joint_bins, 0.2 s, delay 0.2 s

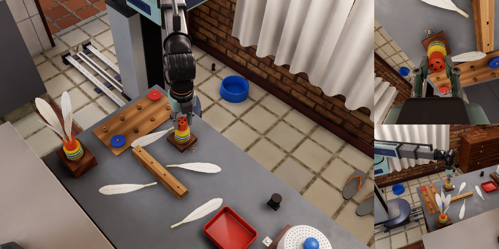R joints 38 92 121 121 0 -92 -15, 604 -432 102, 0 0 -100, -39 -92 -1, 35. Torso joints 693. Base. Camera 1089 -887 915, -45 44 -78, 70 72 1

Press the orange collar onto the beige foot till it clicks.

128 126 128 128 128 130 128 1 128 128 128 128
